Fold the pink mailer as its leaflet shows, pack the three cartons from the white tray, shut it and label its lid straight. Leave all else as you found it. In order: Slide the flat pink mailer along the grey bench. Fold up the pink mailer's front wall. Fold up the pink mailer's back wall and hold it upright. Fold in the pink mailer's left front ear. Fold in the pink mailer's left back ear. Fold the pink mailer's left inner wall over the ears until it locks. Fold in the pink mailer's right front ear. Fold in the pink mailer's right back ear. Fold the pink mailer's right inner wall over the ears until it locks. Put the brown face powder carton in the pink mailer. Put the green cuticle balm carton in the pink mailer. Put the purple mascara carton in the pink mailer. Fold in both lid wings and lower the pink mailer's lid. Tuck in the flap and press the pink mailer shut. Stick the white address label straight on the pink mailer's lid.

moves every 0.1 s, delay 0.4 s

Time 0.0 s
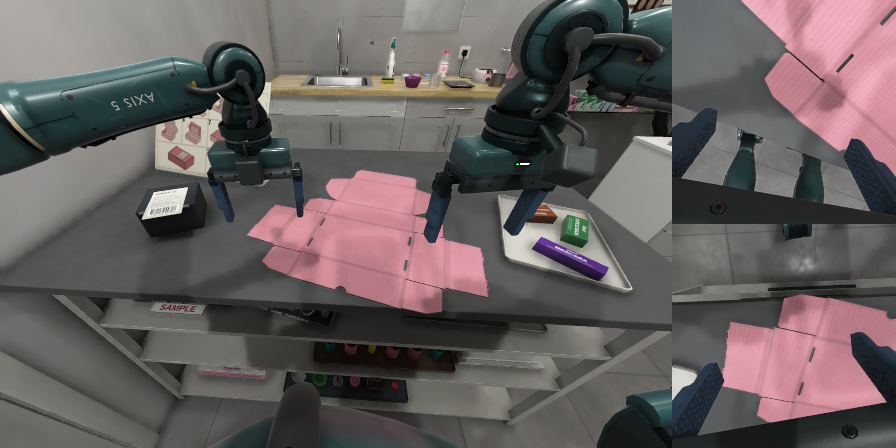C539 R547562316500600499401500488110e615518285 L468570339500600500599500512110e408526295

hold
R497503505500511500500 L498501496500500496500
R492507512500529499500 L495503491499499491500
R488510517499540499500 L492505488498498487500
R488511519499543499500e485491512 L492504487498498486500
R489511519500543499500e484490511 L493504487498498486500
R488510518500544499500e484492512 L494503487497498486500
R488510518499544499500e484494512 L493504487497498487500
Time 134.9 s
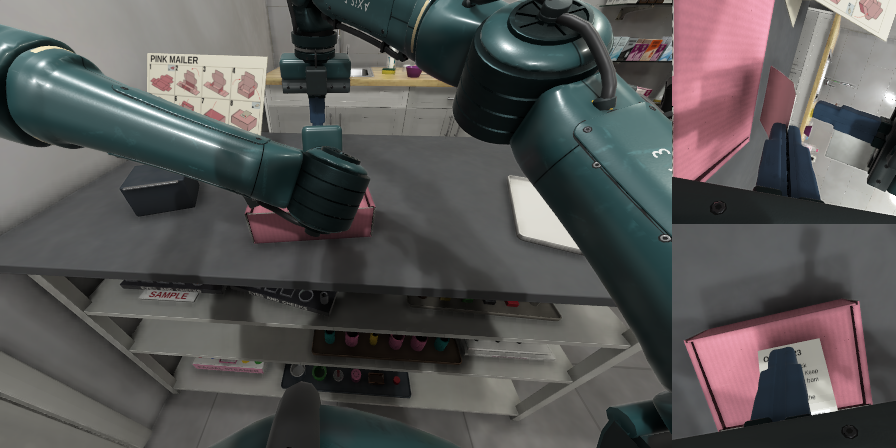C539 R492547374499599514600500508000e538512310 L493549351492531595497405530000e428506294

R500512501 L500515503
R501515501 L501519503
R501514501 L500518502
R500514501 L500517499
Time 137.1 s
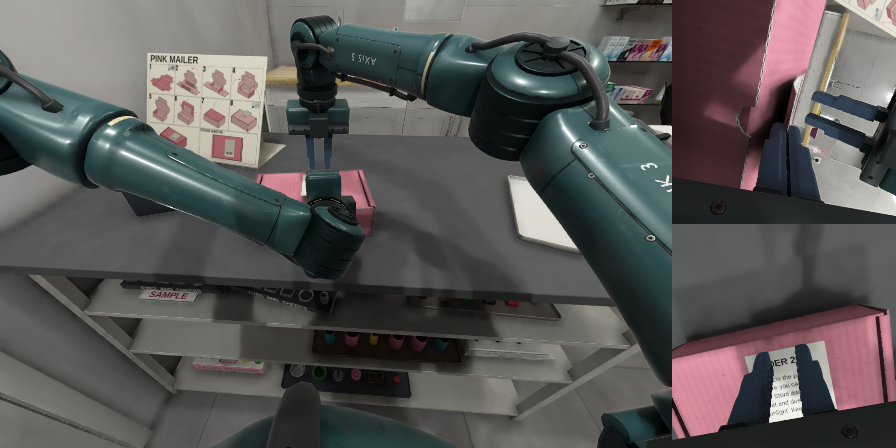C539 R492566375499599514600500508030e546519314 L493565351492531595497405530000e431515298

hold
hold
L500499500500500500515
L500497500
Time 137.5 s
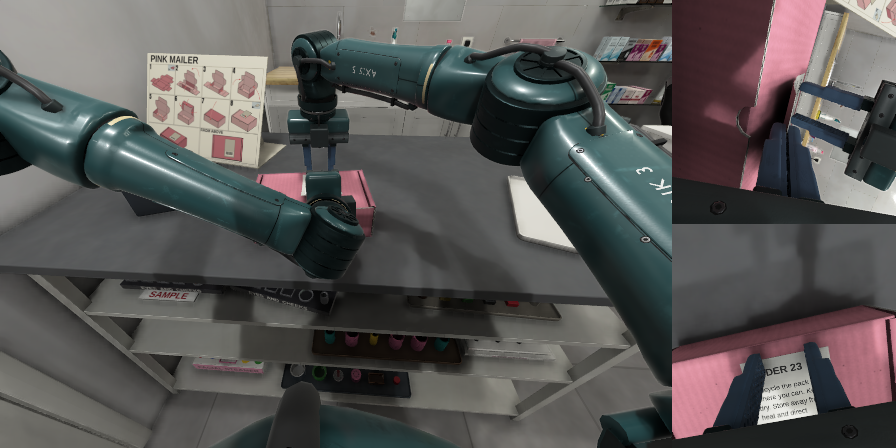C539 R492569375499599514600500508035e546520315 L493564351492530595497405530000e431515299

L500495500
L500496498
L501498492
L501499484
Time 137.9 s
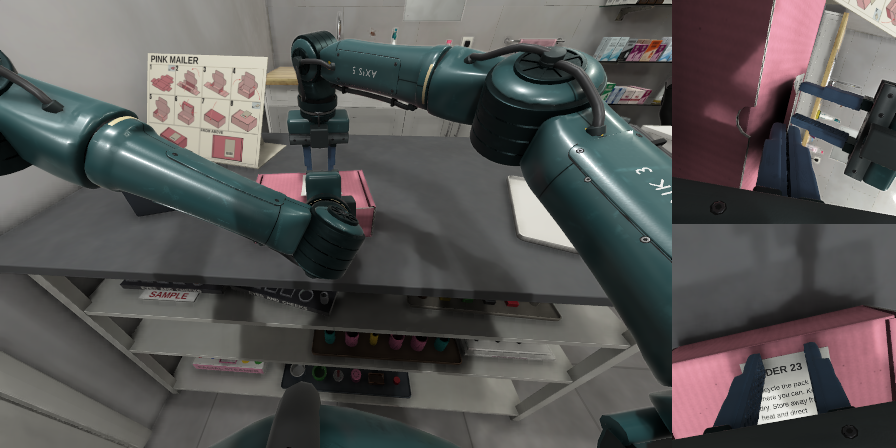C539 R492569375499599514600500508035e546520315 L493564351492530595497405530007e430514298

L502500480
L502502481499500500500
L501507484497500500500
L500513488494500500500e504501500
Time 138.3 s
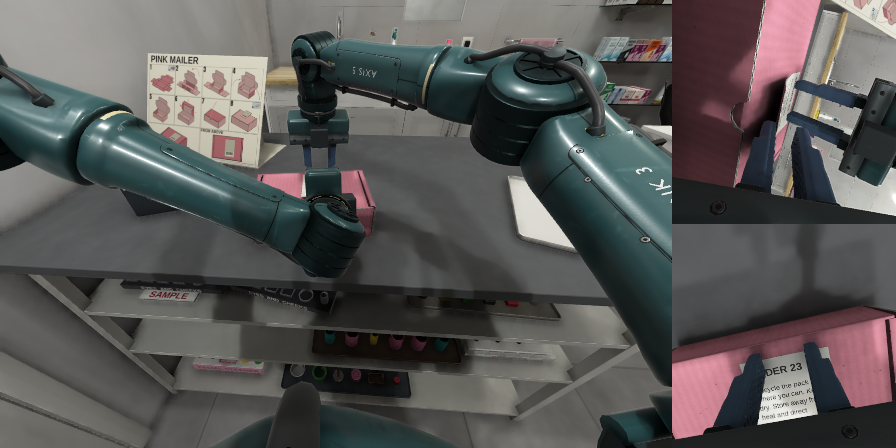C539 R492569375499599514600500508035e546520315 L494563348492530595497405530015e431513298

L500518492492500499500
L500521495491500499500
L500520500491500499500
L500516504493500499500
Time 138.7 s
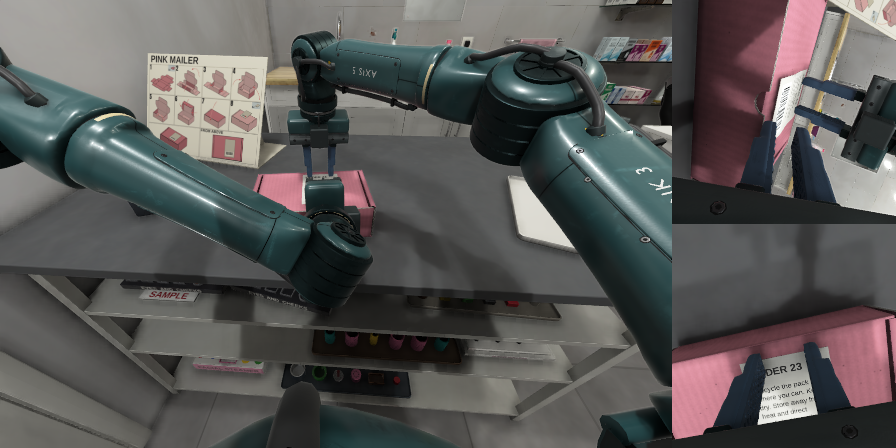C539 R492569375499599514600500508035e546520315 L494565340492533594497406533015e432513298

L499509504496500500500
hold
L500501501
hold
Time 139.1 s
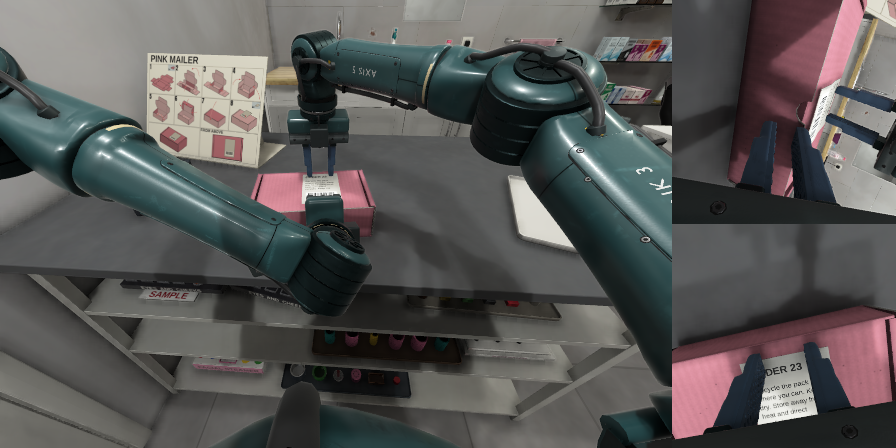C539 R492568375499599514600500508035e546520315 L494572339493545589496411545015e431517300

hold
R500505495
R501506490
R501506485
R501506484
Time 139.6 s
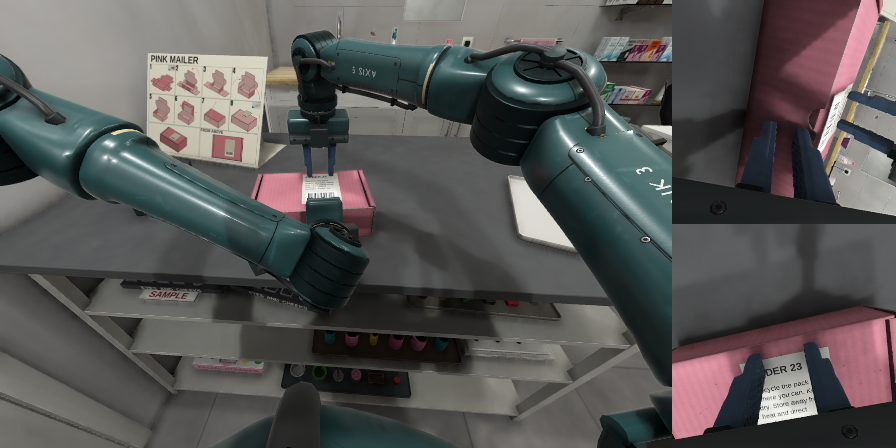C539 R492569375499599515600500508035e546520315 L494574339492547588496411546015e431517300

R501506484e512494498
R501506484
R501506483
R501506483
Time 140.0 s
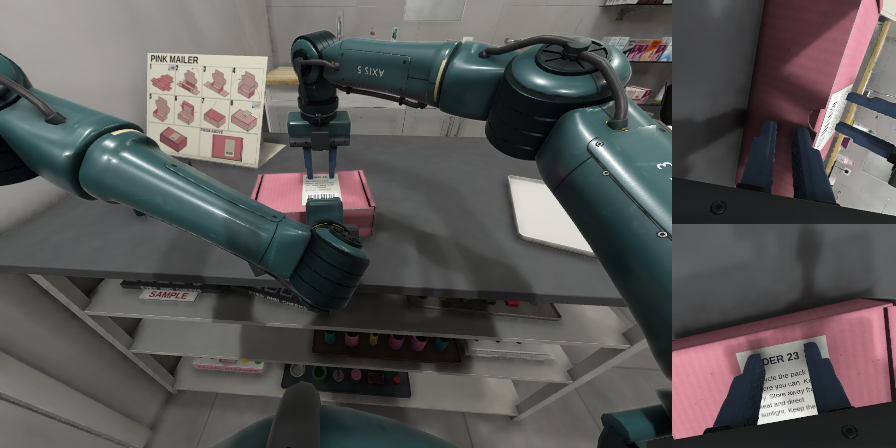C539 R493569371499599516600500508035e551518314 L494574339493547588496412546015e431517300

R501506483
R500506483
R501506483
R501506483
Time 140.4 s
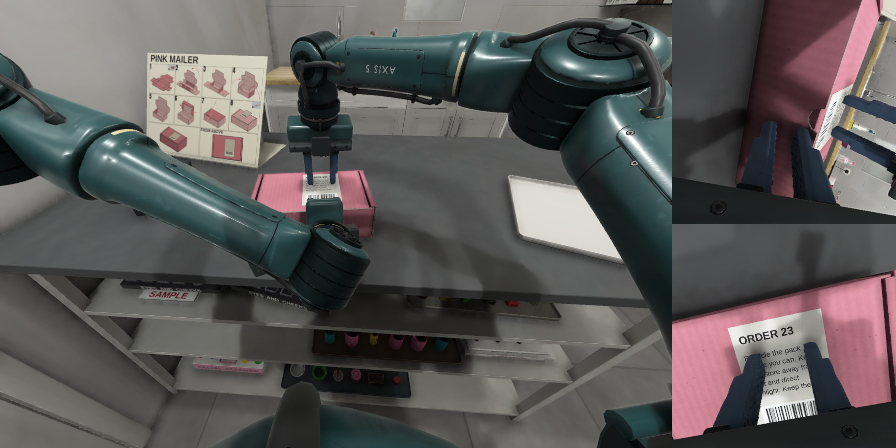C539 R493569365499599516600500508035e555515313 L494574339493547588496412547015e431517300

R501506484
R501506483
R501506483
R501506484
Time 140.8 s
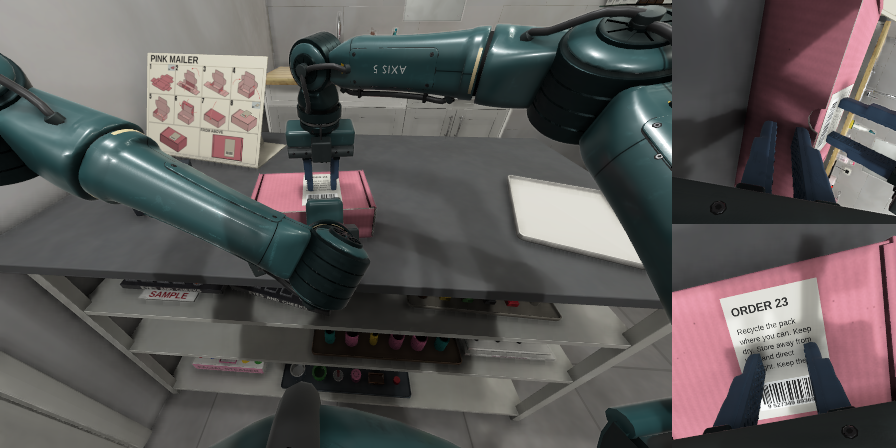C539 R494569359499599516600500508035e559513312 L494574339493547588496412547015e431517300

R501506489
R500506493
hold
hold
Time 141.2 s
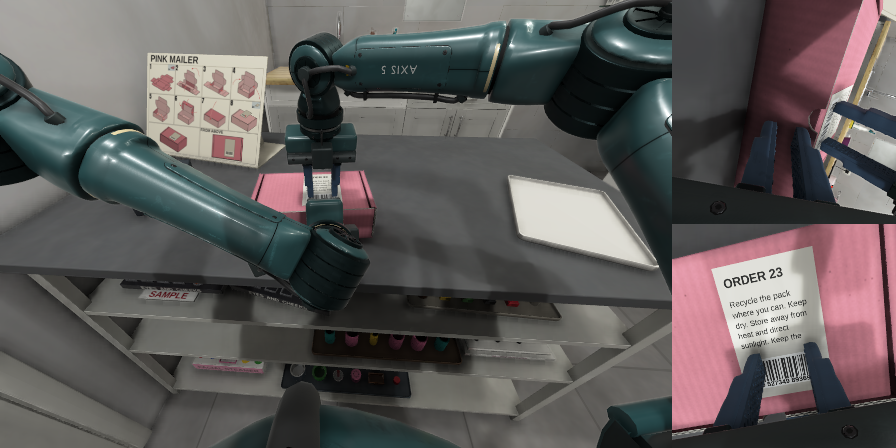C539 R494569354499599515600500508035e562512312 L494574339493547588496412547015e431517300

R500493497499500500507 L496495488499500500511
R500481498499500500515 L490489476497500500522
R500471500 L479485480493500499500
R501471501500500500509 L469485492489500499523
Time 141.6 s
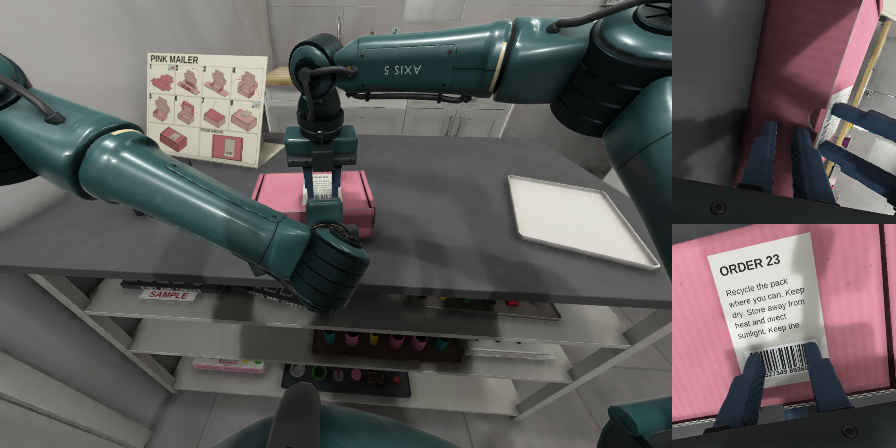C539 R494569353499599515600500508035e562512312 L494574339493547588496412547015e431517300

R503473506 L463485498488500499500
R505473509499500500507 L463484499488500499516
R508475512 L464484499488500499500
R510478515500500500508 L463484499488499499513
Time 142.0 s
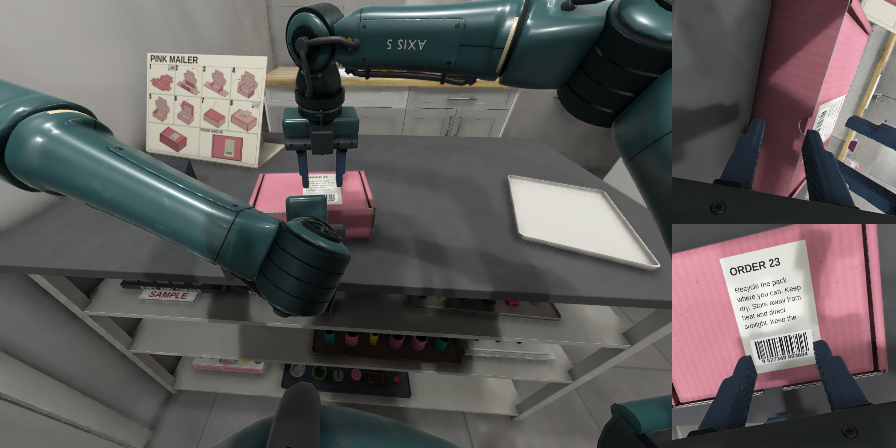C539 R495559352499599514600500508058e562508310 L486568331493555583496417555043e419513295

R511479516 L463484499489499499500
R511479516500500500507 L463484499489500499513e467501470
R510479516 L463484499488500499500
R510480515 L466485499489500499500
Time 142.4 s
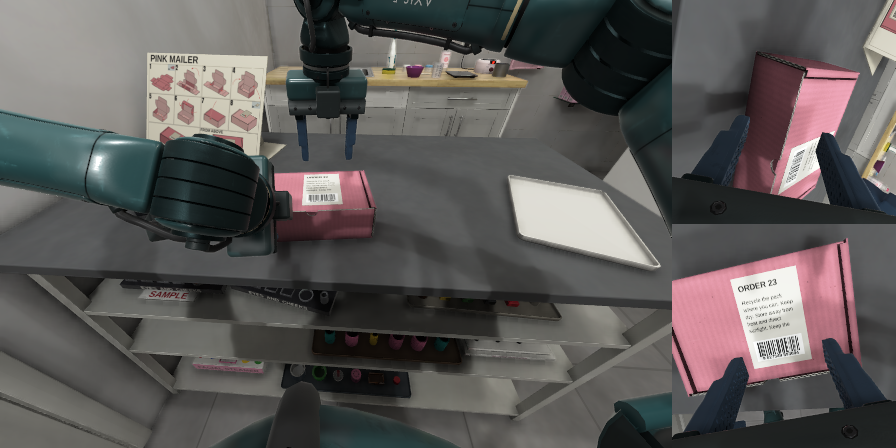C539 R498548357499599514600500508073e560506308 L469561331494569572494428569067e399512283

R507488510 L479490499493500500500
hold
L500500500
hold
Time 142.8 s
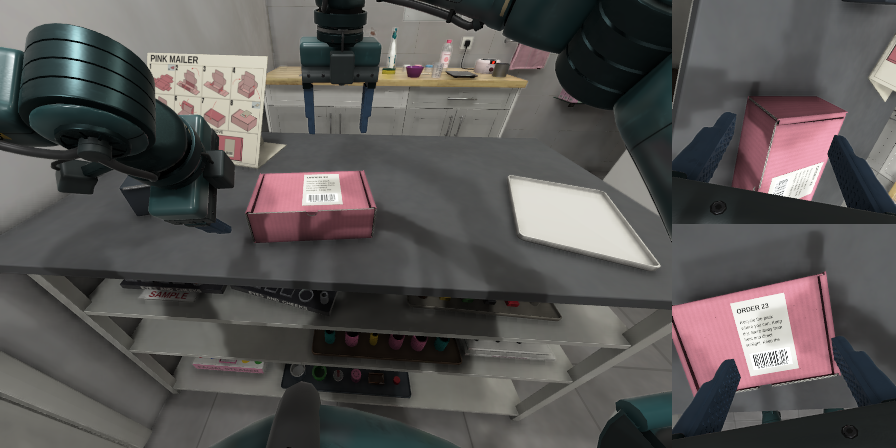C539 R503539364499599514600500508080e557504308 L454554330496581559493441580080e386513271

hold
hold
hold
hold
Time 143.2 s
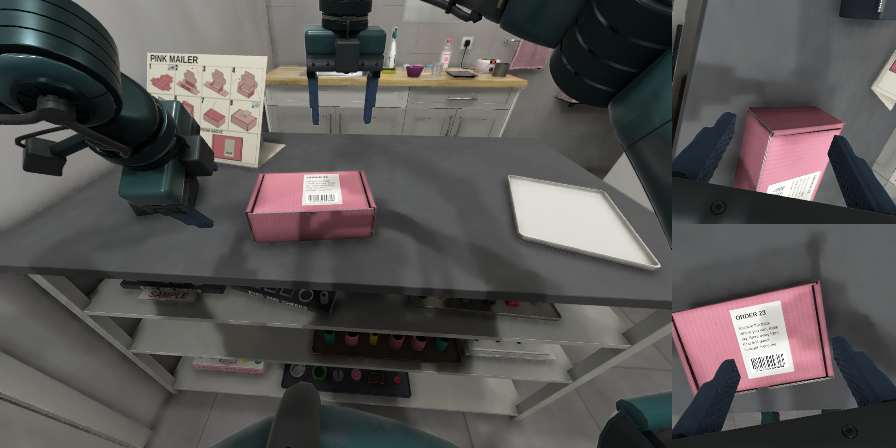C539 R503538365499599514600500508080e556504308 L452553330495582557493443582080e385514270

hold
hold
hold
hold
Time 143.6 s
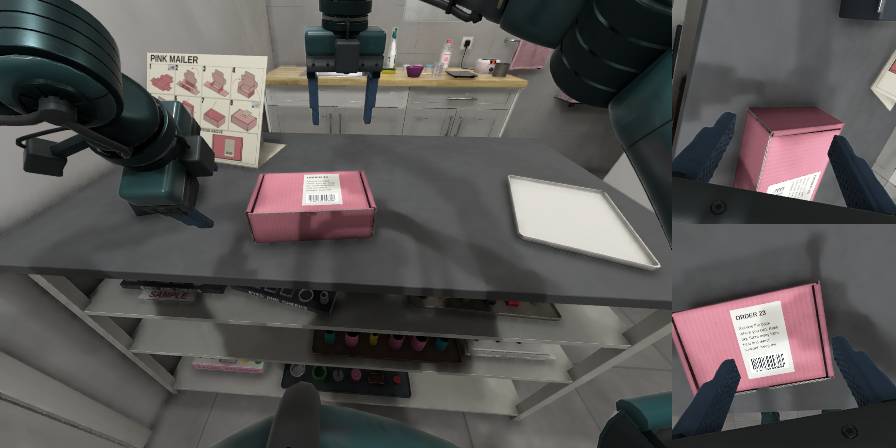C539 R503538365499599514600500508080e556504308 L452553330495582557493443582080e385513270

hold
hold
hold
hold
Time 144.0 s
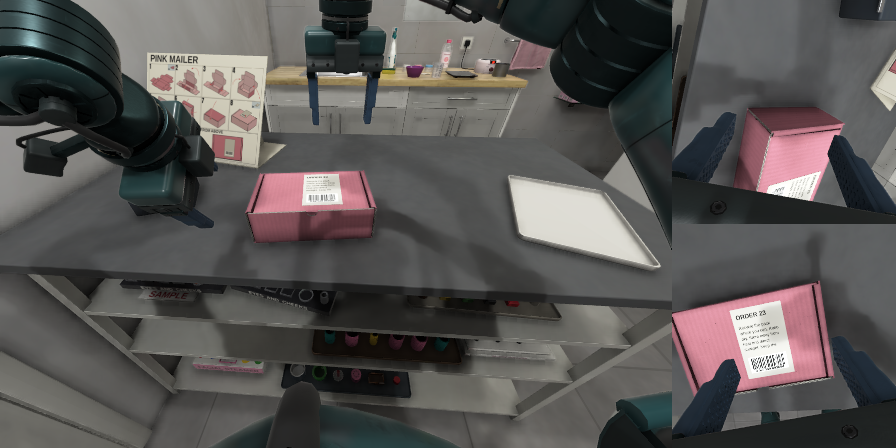C539 R503538365499599514600500508080e556504308 L452553330495582557493443582080e385513270

done
